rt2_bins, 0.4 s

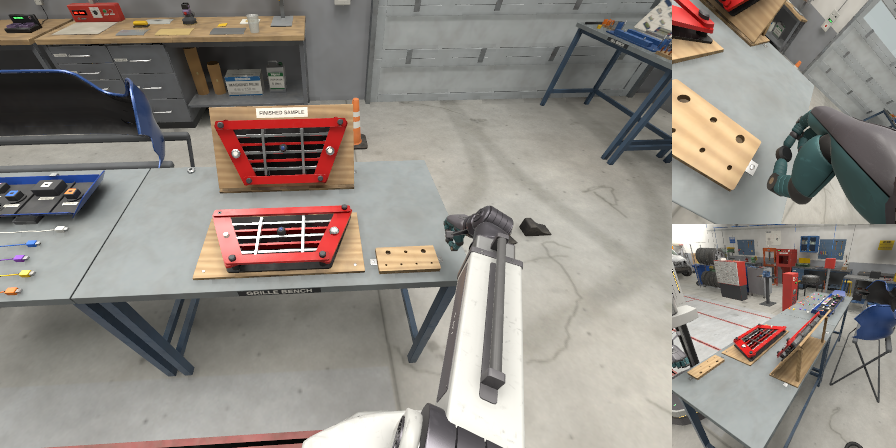R 615 -221 83, 1 -1 -100, 100 0 1, 4, tips 17 29 104, 19 62 104, 7 34 77, -8 30 70, -17 31 62. Base. Head -3 47. Camera 33 166 803, 68 -4 -73, -5 -100 0

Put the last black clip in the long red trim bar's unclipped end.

0 128 127 128 128 128 128 252 128 128 128 128 128 128 128 128 128 128 128 128 128 128 128 130 136 128 128 128
